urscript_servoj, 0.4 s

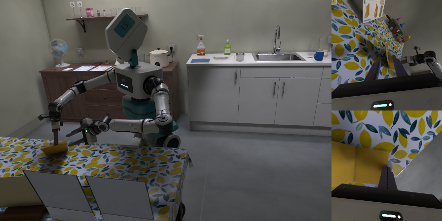R joints 73 29 -81 74 -117 89 55, 578 -230 26, 13 -19 -97, -19 -97 16, 0. L joints 54 59 -64 110 -101 28 53, 559 107 169, 56 -70 -44, -12 -60 79, 43. Torso joints 306. Base. Camera 833 1436 825, -52 -76 -38, -81 59 -6
servoj([1.2770, 0.5142, -1.4205, 1.2998, -2.0411, 1.5496, 0.9681]) # right
rq_move(254) # right
servoj([0.9512, 1.0220, -1.1203, 1.9261, -1.7553, 0.4853, 0.9312]) # left
rq_move(169) # left
set_torso([0.306])
set_base([0.000, 0.000, 0.0000])

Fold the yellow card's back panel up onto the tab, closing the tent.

servoj([1.2752, 0.5135, -1.4213, 1.2994, -2.0418, 1.5482, 0.9689]) # right
rq_move(255) # right
servoj([0.9796, 0.8106, -1.1788, 1.7319, -1.8425, 0.4775, 0.9356]) # left
rq_move(195) # left
set_base([0.000, 0.000, -0.0002])
